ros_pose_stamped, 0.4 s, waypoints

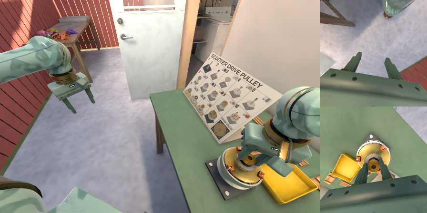R 377 -171 164, 1 0 -100, 8 100 0, 32. L 371 450 182, 0 0 -100, -94 34 0, 67. Base. Camera 149 28 520, 67 25 -70, 35 -94 0
right_pose: {position: {x: 0.3772, y: -0.1713, z: 0.1641}, orientation: {x: 0.041, y: 0.999, z: -0.001, w: 0.007}}
right_gripper: {position: 0.0323}
left_pose: {position: {x: 0.3710, y: 0.4498, z: 0.1824}, orientation: {x: -0.573, y: 0.820, z: 0.000, w: 0.002}}
left_gripper: {position: 0.0673}
base: {forward: 0.0000, left: 0.0000, turn_left: 0.000}

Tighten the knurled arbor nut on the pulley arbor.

right_pose: {position: {x: 0.3770, y: -0.1692, z: 0.1626}, orientation: {x: 0.299, y: 0.954, z: 0.007, w: 0.005}}
right_gripper: {position: 0.0000}
left_pose: {position: {x: 0.3713, y: 0.4503, z: 0.1820}, orientation: {x: -0.573, y: 0.820, z: 0.000, w: 0.002}}
